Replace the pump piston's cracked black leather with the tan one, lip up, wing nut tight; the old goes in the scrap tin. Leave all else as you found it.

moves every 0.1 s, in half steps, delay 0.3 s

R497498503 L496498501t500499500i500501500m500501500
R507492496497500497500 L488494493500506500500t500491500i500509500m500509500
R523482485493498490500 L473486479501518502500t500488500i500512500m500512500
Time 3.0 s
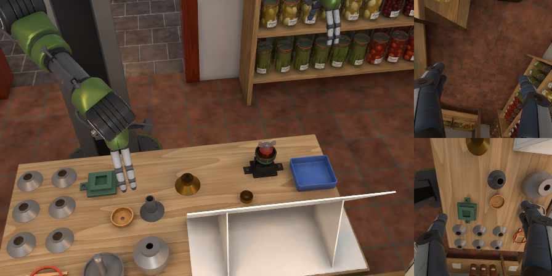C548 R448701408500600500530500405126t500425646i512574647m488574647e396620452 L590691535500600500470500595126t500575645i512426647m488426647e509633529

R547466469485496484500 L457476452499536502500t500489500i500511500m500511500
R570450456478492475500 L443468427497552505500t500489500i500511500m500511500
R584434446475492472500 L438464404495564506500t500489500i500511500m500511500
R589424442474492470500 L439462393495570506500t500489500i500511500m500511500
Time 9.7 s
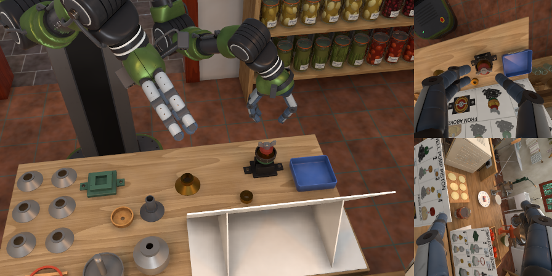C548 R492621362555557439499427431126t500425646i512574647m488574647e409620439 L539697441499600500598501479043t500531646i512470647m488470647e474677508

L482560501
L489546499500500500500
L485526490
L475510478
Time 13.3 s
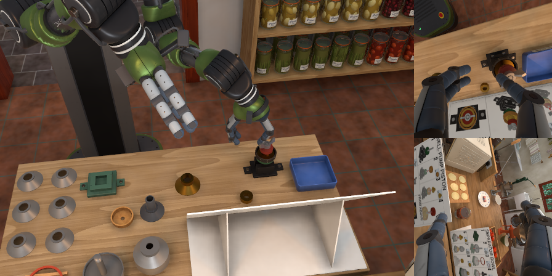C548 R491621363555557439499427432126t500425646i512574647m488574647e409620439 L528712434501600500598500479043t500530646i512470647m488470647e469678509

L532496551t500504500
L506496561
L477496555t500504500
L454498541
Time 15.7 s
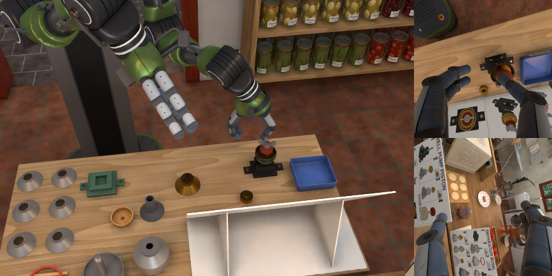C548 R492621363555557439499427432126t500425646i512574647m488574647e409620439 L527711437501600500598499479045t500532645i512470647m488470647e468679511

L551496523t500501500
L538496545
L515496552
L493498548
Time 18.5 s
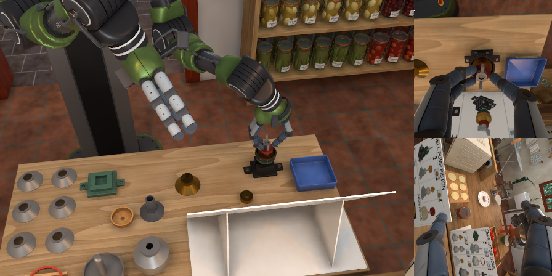C548 R491621362555557439499427431126t500425646i512574647m488574647e409620439 L540713434500600500600500501020t500519645i512482647m488482647e475675504

Lt500499500i500501500m500501500
Lt500497498i500503498m500503498
L496492501t500494497i500505498m500504498
L496482501
L496472501m500505499
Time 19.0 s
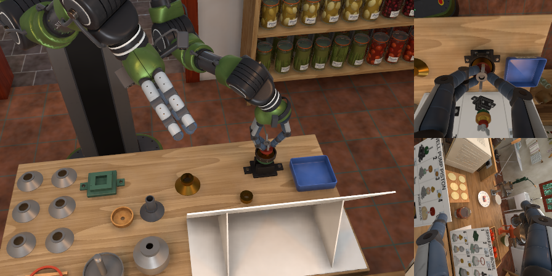C548 R491621362555557439499427432126t500425646i512574647m488574647e409620439 L540713434500600500600500501013t500516646i512485647m488486647e475675504

L496468501
L487474504500502500500
L471484509500506500500
L442492517500512500500
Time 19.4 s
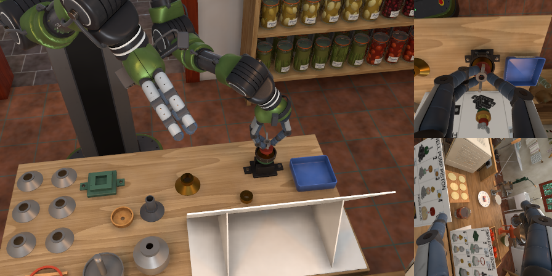C548 R491621362555557439499427431126t500425646i512574647m488574647e409620439 L540710434500600500600500501011t500515645i512486647m488486647e475675504

L411496524500518500500
L388508529500522500500
L374528533500526500500
L382558531500524500500
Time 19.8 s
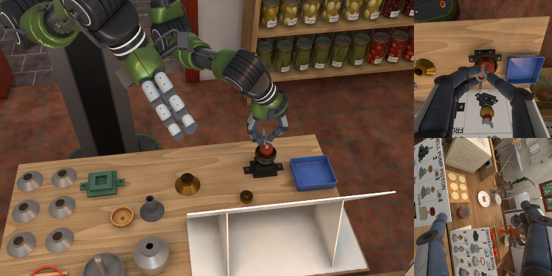C548 R491621362555557439499427431126t500425646i512574647m488574647e409620439 L535708435500600500600500497011t500515645i512486647m488486647e471677507

L401586525500520500500
L430602519501514502500
L460608512
L481598506
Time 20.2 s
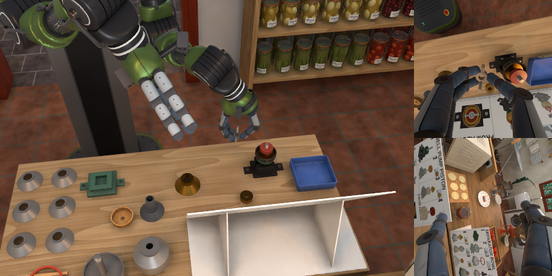C548 R491621362555557439499427431126t500425646i512574647m488574647e409620439 L516713440501600500599499483011t500515645i512486647m488486647e461682520

L492584502500502500500
L496564501t500497499i500503499m500502499
L497544503t500499500i500501500m500500501
L497526503t500502500i500498500m500498500
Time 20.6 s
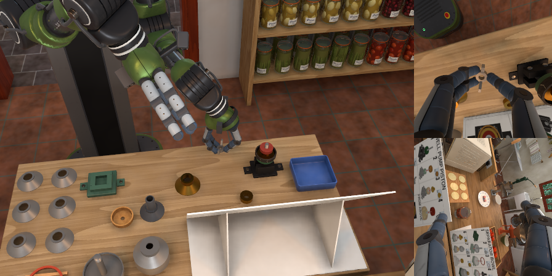C548 R491621362555557439499427431126t500425646i512574647m488574647e409620439 L509731442500600500598500479011t500515645i512486647m488486647e458683525

Lt500503500i500497500m500497500
Lt500503500i500497500m500497500
Lm500497500
Lt500502500i500496501m500496501
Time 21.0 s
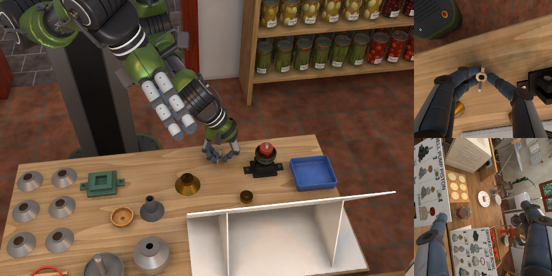C548 R491621362555557439499427432126t500425646i512574647m488574647e409620439 L509738442500600500598500478014t500516645i512485647m488485647e458683526

Lt500502500m500496501
Lt500503500i500495501m500496501
Lm500495501
L498500501t500506500i500491501m500490501
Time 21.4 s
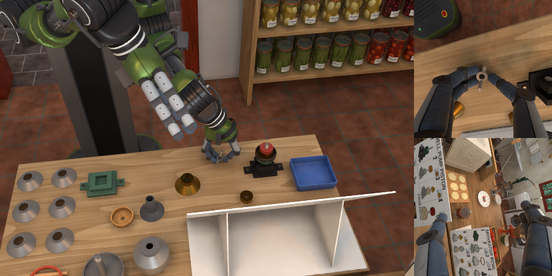C548 R491621362555557439499427431126t500425646i512574647m488574647e409620439 L509738442500600500598500478017t500519645i512484646m488484646e458683526

L496488501t500514500i500483500m500482500
L497472503t500512500i500481500m500481500
L497444503t500506501i500488500m500487500
L499420502i500499500m500499500
L504402499i500504500m500504500
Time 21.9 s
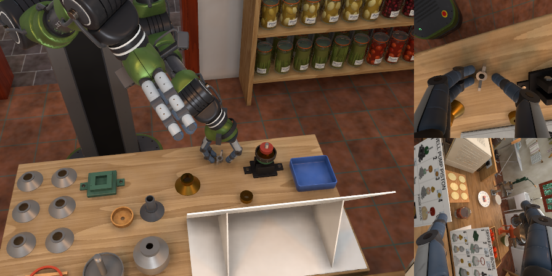C548 R491621362555557439499427431126t500425646i512574647m488574647e409620439 L509737442500600500598500478041t500529645i512471647m488471647e458683526

L512394497t500499500i500505500m500505500
L537390491
L564392483m500502500
L595412476
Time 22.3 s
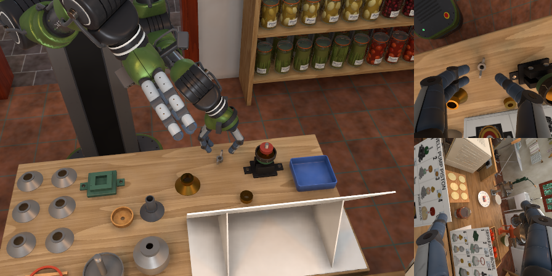C548 R491621362555557439499427432126t500425646i512574647m488574647e409620439 L510723442500600500598500478043t500530646i512470647m488469647e458683524

L613436473
L619464471
L609484474
L582500480
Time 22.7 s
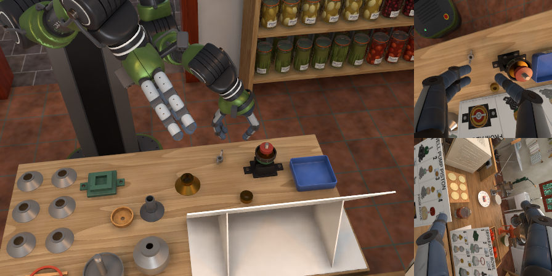C548 R491621362555557439499427431126t500425646i512574647m488574647e409620439 L523708438500600500598500478041t500530646i512471647m488471647e466680514

L553514488
L524536495
L508552500t500496500i500504500m500504500
L499554502t500495500i500505500m500505500
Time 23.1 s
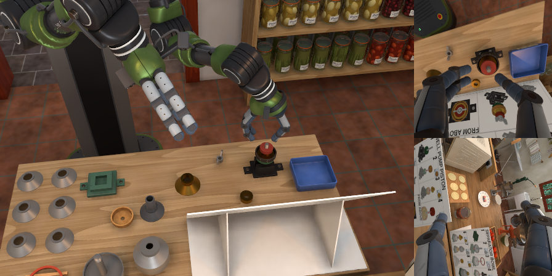C548 R492621362555557439499427432126t500425646i512574647m488574647e409620439 L539707434499600501598501478041t500530646i512471647m488471647e474676506

L499542502t500495500i500505500m500505500
L498524501t500495500i500505500m500505500
Lt500495500i500505500m500505500
Lt500495500i500505500m500505500
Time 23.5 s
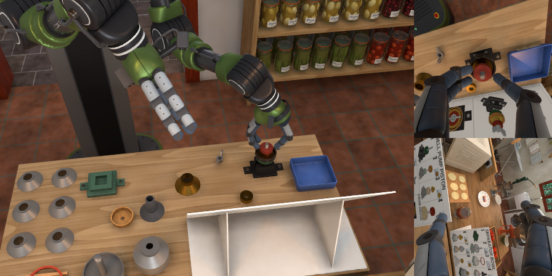C548 R491621362555557439499427431126t500425646i512574647m488574647e409620439 L540715434500600501598500478033t500526646i512475647m488475647e474676507

Lt500498499i500502499m500502499
Lt500495498i500504499m500504499
Lt500492497i500506498m500505498
Li500505498
Li500506498m500506498
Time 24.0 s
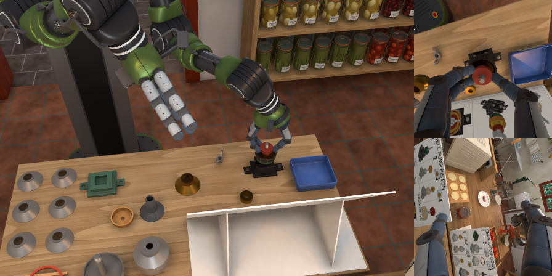C548 R491621362555557439499427431126t500425646i512574647m488574647e409620439 L540717434500600500598500478028t500523645i512477647m488478647e474676507

L497492503
L496482501
L498462501
L498440501
L504434507
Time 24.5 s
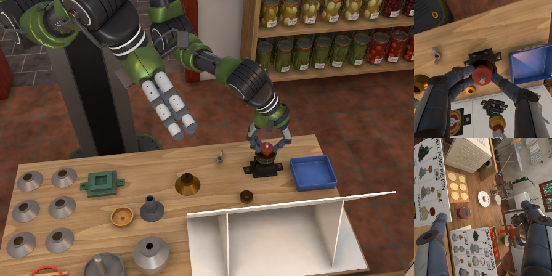C548 R491621362555557439499427431126t500425646i512574647m488574647e409620439 L540716434500600500598500478027t500523645i512478646m488478646e474677507

L516446520
L536468537
L557488558
L574512572
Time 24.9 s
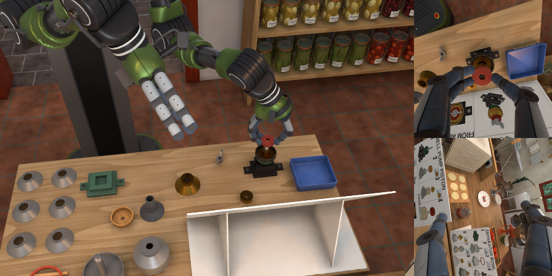C548 R491621362555557439499427431126t500425646i512574647m488574647e409620439 L541707435500600500598500478027t500523645i512478646m488478646e475676506

L577544577
L568574567
L548596550
L528604531
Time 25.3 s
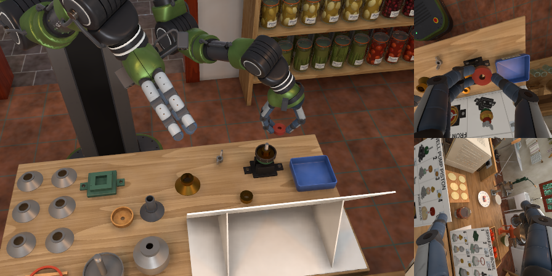C548 R491621362555557439499427431126t500425646i512574647m488574647e409620439 L552708445500600500598500478027t500523645i512478646m488478646e478676510

L511604516
L502594506
L499578502
L497560503t500496499i500503499m500503499
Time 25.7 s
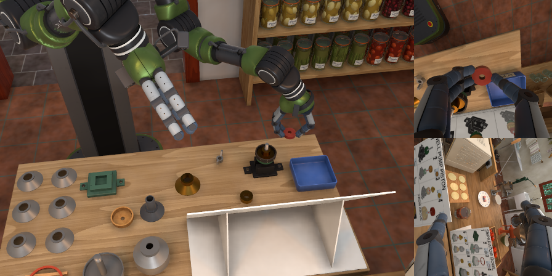C548 R491621362555557439499427432126t500425646i512574647m488574647e409620439 L559725451499600501598501478027t500523645i512478646m488478646e478677514

L497542503t500499500i500501500m500501500
L496524501t500502500i500498500m500498500
L498510501t500503500i500497500m500497500
Lt500504500i500496500m500496500
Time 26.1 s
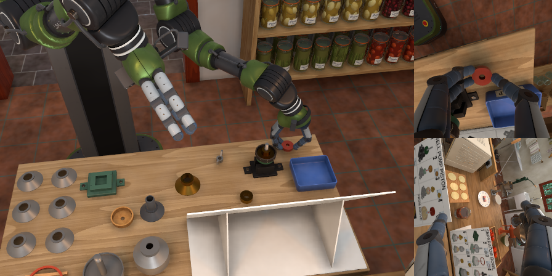C548 R491621362555557439499427431126t500425646i512574647m488574647e409620439 L559737452500600501598500478028t500523645i512477646m488478646e478677514

hold
Lm500497500
Lt500502500i500498500
Lt500502500m500498500
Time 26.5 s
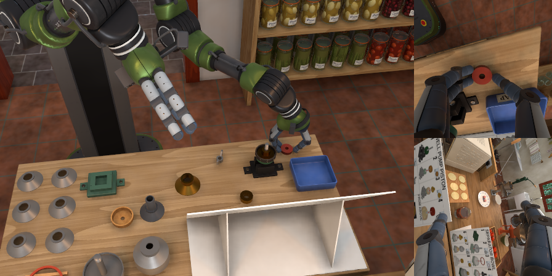C548 R491621362555557439499427431126t500425646i512574647m488574647e409620439 L559738451500600500598500478035t500526645i512474646m488475646e478677514

hold
L496498501t500502500
L496488501
L496474501t500497501i500503501m500502501
L498450501t500496500i500504500m500504500
L496430501t500496500m500504500
L493412498t500497499
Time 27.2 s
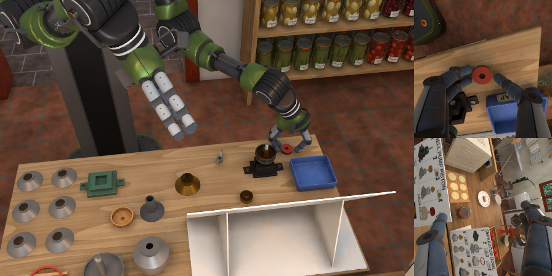C548 R491621362555557439499427431126t500425646i512574647m488574647e409620439 L559737451500600500598500478038t500528645i512473646m488473646e478677514

L485402490t500499500i500502500m500502500
L469396472t500497500i500502500
L449396455t500494499i500504499m500504499
L429406436t500499500i500501500m500501500
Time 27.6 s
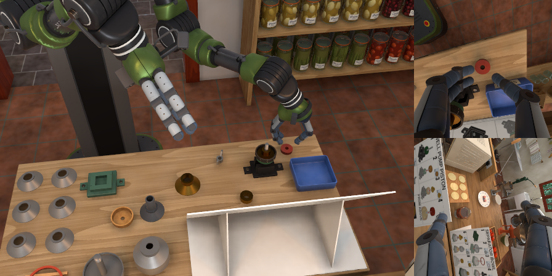C548 R491621362555557439499427432126t500425646i512574647m488574647e409620439 L558725451500600500598500478030t500524645i512477646m488477646e478677514

L418424428t500502500i500499500m500499500
L424450433m500499501
L438478445
L459510466
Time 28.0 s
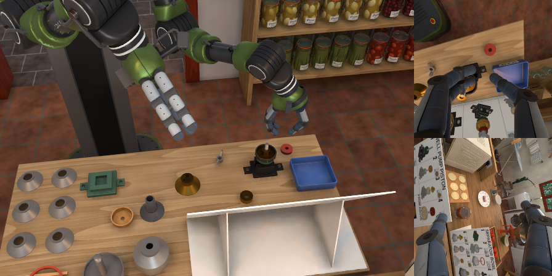C548 R491621362555557439499427431126t500425646i512574647m488574647e409620439 L549709442501600500598499478026t500521645i512479646m488479646e477676509

L476538482
L488556495
L496562499t500497501i500503501m500505500
L496552501t500496501i500504501m500506500
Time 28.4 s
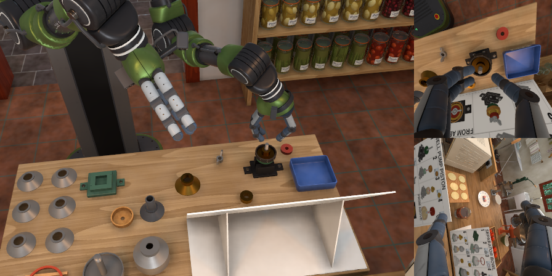C548 R491621362555557439499427431126t500425646i512574647m488574647e409620439 L541708434500600500598500478029t500524645i512477646m488478647e475676506

L498538501t500496500i500504500
L498520501t500494500i500506500m500506500
Lt500494500i500506500m500506500
Lm500506500
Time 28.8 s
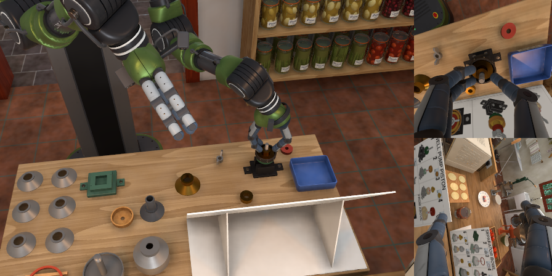C548 R491621362555557439499427432126t500425646i512574647m488574647e409620439 L540718434500600501598500478022t500521646i512480647m488483647e474677508

L497500503t500498499i500502499m500502499
Lt500495498i500504498m500505498
Lt500492496i500506497m500507496
Lt500490496i500507498m500508497
Li500506498
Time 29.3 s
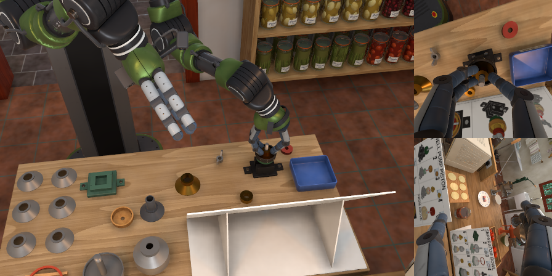C548 R491621362555557439499427431126t500425646i512574647m488574647e409620439 L540719434500600500598500478016t500518646i512484647m488485648e474677508

L498492501
L496482501t500492497
L496464501
L498440501
L498426501
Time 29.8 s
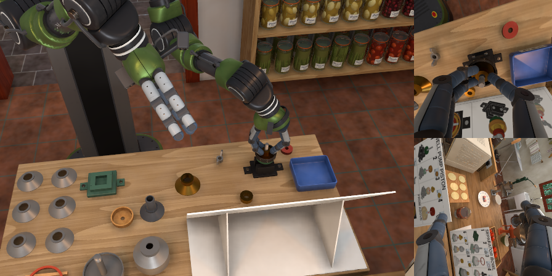C548 R491621362555557439499427432126t500425646i512574647m488574647e409620439 L540719434500600501598500478015t500517645i512484647m488485647e474677508

L498426501
L491442497
L476466490
L454486480
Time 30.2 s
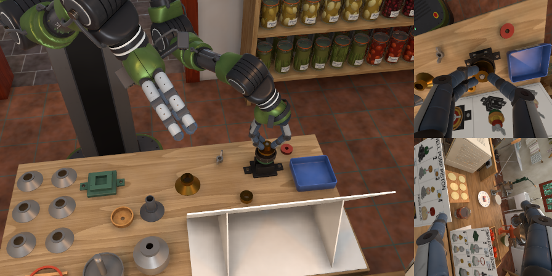C548 R491621362555557439499427431126t500425646i512574647m488574647e409620439 L540710434500600500598500478015t500517645i512484647m488485647e475676506

L429496465
L410514456
L402538450
L410568456
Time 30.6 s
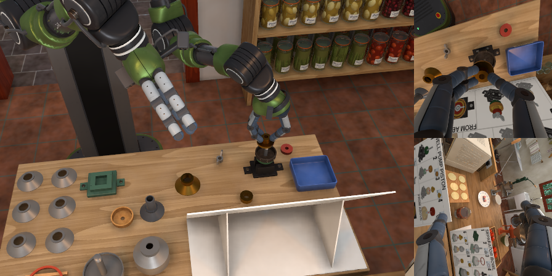C548 R491621362555557439499427431126t500425646i512574647m488574647e409620439 L536705432500600500598500478015t500517645i512484647m488485647e473676505

L432590466
L456600480
L479600492
L489590499498500501500
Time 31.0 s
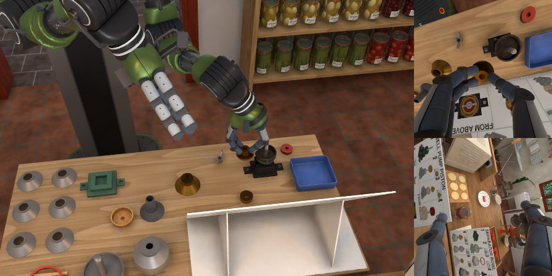C548 R491621362555557439499427431126t500425646i512574647m488574647e409620439 L521712424500600501598500478015t500517645i512484647m488485647e468677504

L496574501
L496556501t500496499i500503499m500504499
L498538501t500501500i500501500m500501500
L498522501t500502500i500498500m500499500
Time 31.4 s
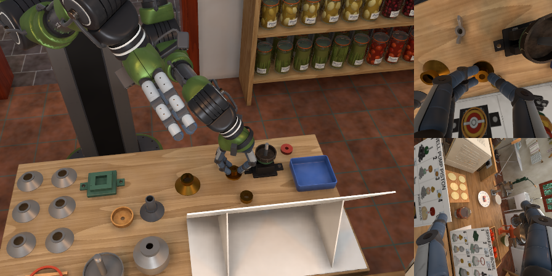C548 R491621362555557439499427431126t500425646i512574647m488574647e409620439 L518729422500600501598500478015t500517645i512484647m488485647e466677506

L499510502t500503500i500497500m500497500
Lt500503500i500496500m500496500
hold
Lt500501500m500497500
